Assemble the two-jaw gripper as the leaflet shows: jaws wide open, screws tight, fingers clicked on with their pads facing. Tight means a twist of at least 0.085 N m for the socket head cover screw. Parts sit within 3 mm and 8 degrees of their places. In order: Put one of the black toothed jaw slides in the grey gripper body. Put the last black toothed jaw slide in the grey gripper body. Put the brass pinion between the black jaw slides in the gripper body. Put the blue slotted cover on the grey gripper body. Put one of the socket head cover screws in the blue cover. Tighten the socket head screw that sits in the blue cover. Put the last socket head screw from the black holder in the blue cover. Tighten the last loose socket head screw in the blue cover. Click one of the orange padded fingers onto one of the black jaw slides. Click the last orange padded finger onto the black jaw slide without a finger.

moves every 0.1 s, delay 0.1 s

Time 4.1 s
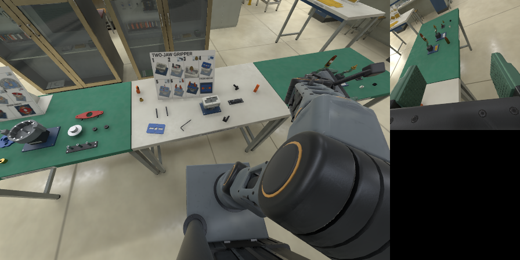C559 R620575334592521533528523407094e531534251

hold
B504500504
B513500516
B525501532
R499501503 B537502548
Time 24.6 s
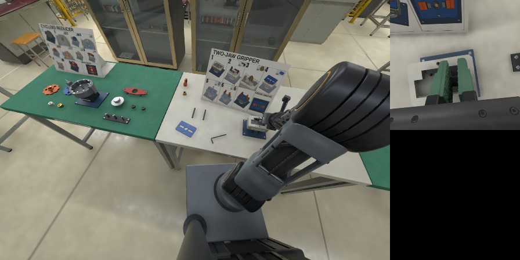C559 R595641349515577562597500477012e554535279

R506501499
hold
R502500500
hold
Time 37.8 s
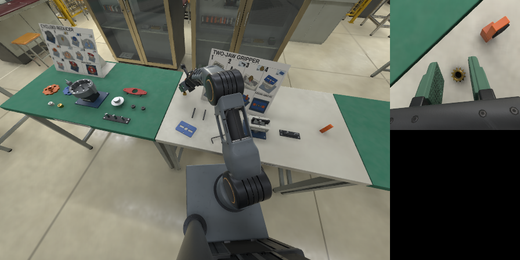C559 R480655422456577547573500568031e522572330

R500516501
R501507500
hold
hold
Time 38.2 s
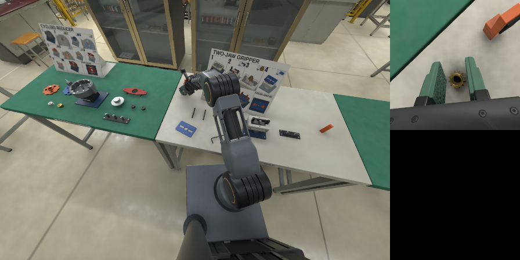C559 R480659422457577548573499568031e521574331

R500500500500500500469
hold
hold
hold
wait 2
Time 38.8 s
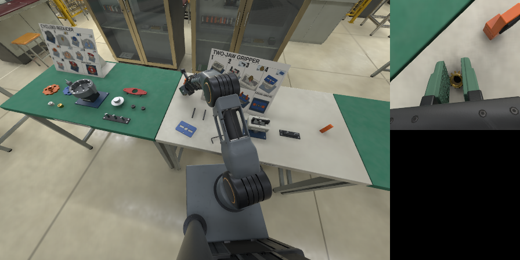C559 R480659422457576548573499568018e521574331

hold
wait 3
R500492500
R502483499
R509472494
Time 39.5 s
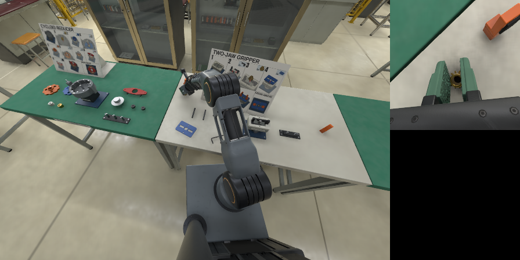C559 R480657422456576548573499568018e522572330

R519465487500502501500
R533465478500504501500
R543471471499505500500
R549476467498506500500
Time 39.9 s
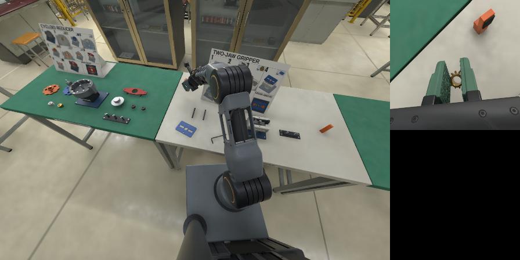C559 R490643415458576550576500565018e529557320

R551480466498507500500
R552484466498508500500
R552486465498508500500
R553488465499509500500
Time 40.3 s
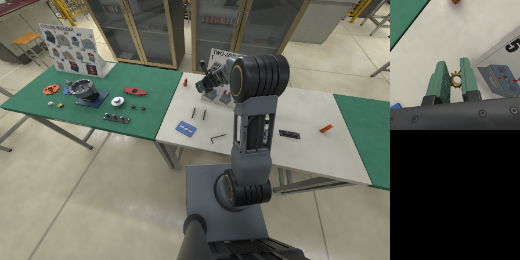C559 R512635400463577552583502556018e538544305

R554489465500510499500
R554490465500511499500
R554491465501512500500
R554493465501514500500
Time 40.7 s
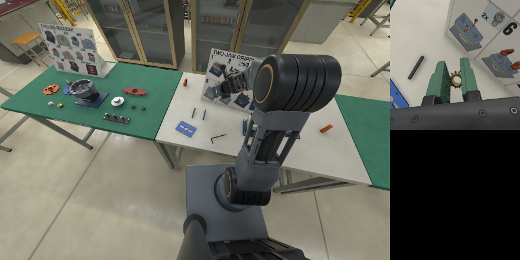C559 R535630385471577558590501543018e543537289

R555494465501515499500
R555495465501515499500
R556497465502516498500
R556499465502517498500
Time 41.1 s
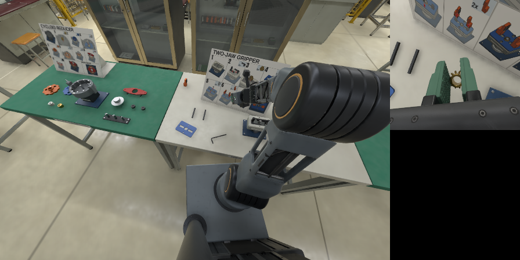C559 R558627370485575564597500523018e545534276

R555501465501518499500
R552506467499517499500
R545510471498515499500
R531513480498510500500
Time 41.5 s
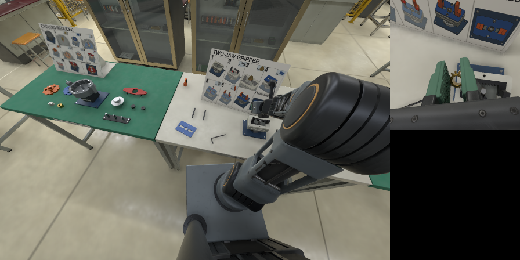C559 R581628355502575567600499498018e545533271

R517513489497506501500
R507508496498503501500
R502503499
hold
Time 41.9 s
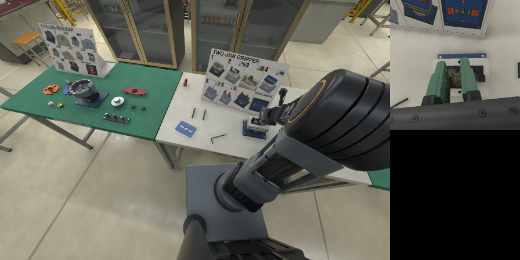C559 R587632351506576564600500490018e547533273

hold
hold
R500501500499498500500
R500503500499495500500
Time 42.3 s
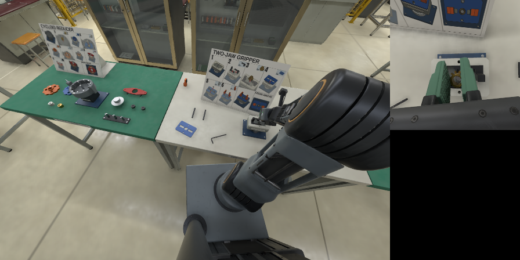C559 R587632351506577564600500491018e547533273

R500505500499494500500
R500506500499494501500
R499507500
R500508500500499500500
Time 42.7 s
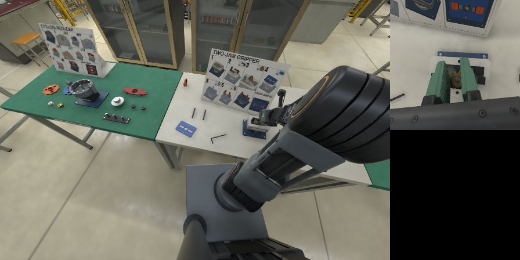C559 R587635351500577563600501499018e550534276

R500508500
R500507500
R500506500
R500507500
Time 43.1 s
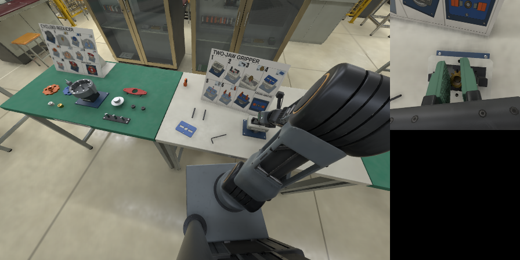C559 R587638351500577563600500499018e552535278

R500506500
R500504500
R501503500500503500500
R501502500500505500500
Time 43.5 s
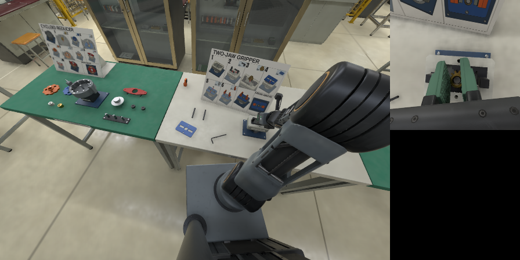C559 R587640351501577564600500498018e553535279

R501503500500506500500
R501503500500506500500
R501503500499506500500
R501503500499505500500
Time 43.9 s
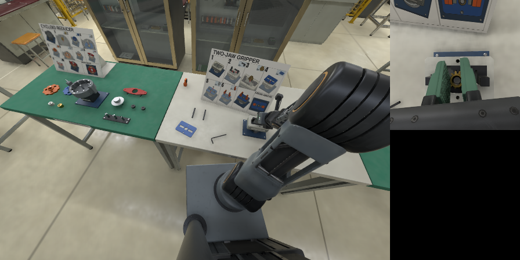C559 R587641351507577563599500489018e552535279

R501500500500503500500
hold
hold
R501501500
R501503500
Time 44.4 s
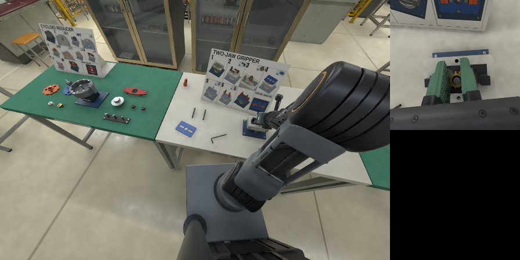C559 R587641351508577563599500486018e552535279

R501504500
R501504500
R501503500
hold
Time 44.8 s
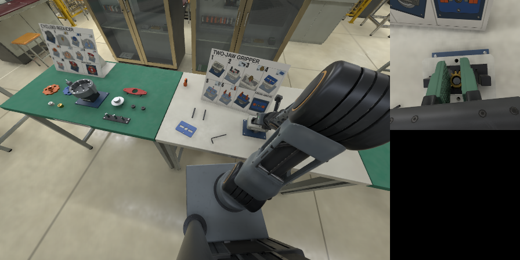C559 R587642351508577563599501486018e553535280

hold
R501502500500501500514
R501502500500501500510
hold
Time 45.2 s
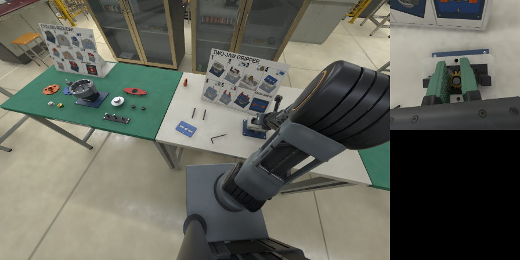C559 R587642351509577563599501486018e553535280

hold
hold
hold
hold
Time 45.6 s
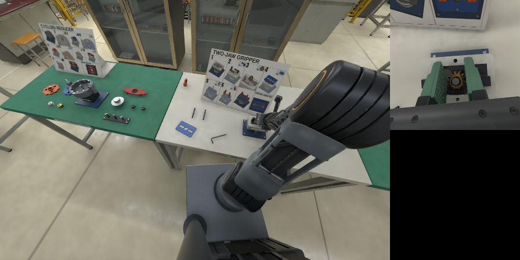C559 R588642351509577563599501486028e553535280

hold
R500493500
R499486500500499499500
R496478502501498499500
R489474504501497499540
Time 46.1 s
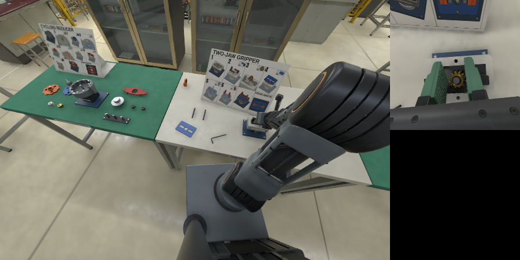C559 R587638351509577563599500487028e549534276

R471480510502491499540
R453491514502485499540
R444499515501482499540
R440503513500481499540
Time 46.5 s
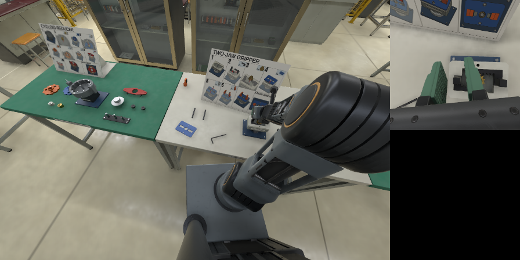C559 R573632355500575566600498502035e544533271

R439506510500481500540
R439507508500481501540
R438508505499480500537
R438509502499480500500
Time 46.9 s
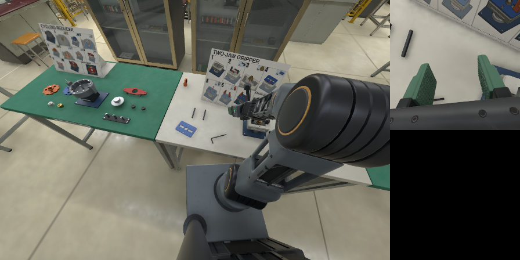C559 R547634360483576563596497530071e542533274

R439510499499480501500
R439511497499480501500
R439511495499480500500
R439512492498480500500
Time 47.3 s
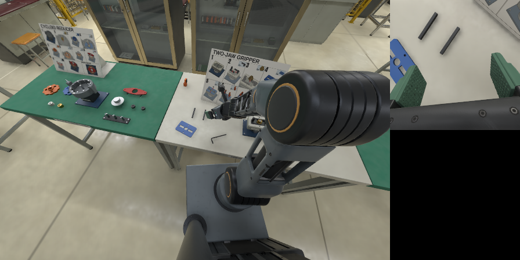C559 R520638359466577554583498556094e539534280

R440514489498481500500
R442515487499481500500
R448515485499483500500
R456514486498486499500
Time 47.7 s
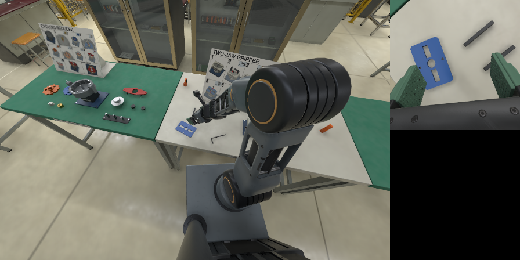C559 R495644354453578541564498577094e532536287

R470512489498490499500
R483509493499494500500
R493506496499497500500
hold
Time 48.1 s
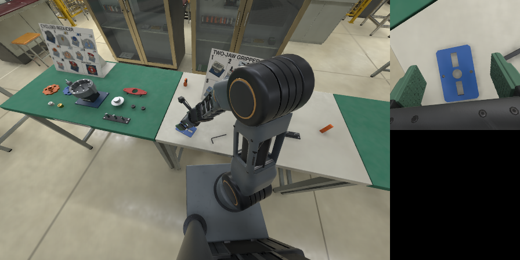C559 R484648350450580533554499584094e528538291

hold
hold
R500506500500499501490
R500514500
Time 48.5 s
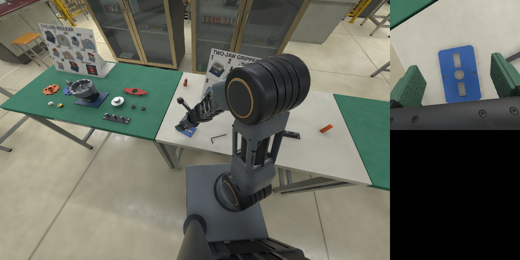C559 R484649350449580532553500585094e528539292

R500523501
R500528500500499500500
R501524500
R501516500
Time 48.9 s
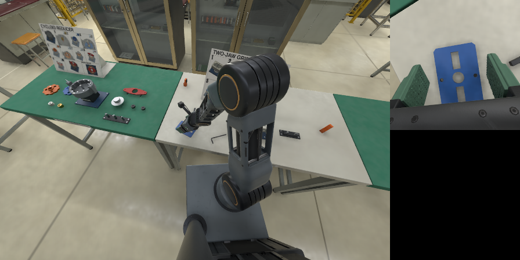C559 R484659350448580531552500585084e524544301

R500508500
hold
hold
R500501500500500499460
R500501500500500500460
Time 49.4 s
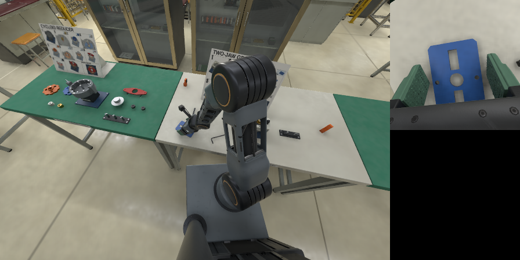C559 R484662350448580531552500585084e523545303

R500501500500500500460
hold
R500501501500500500460
R500501501501500500490
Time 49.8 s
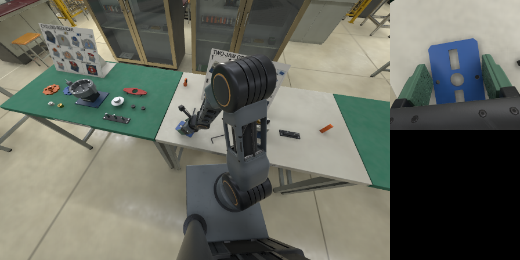C559 R484662350449580531552500585072e524545303

R500501501501500500490
R500501501500500500490
hold
hold
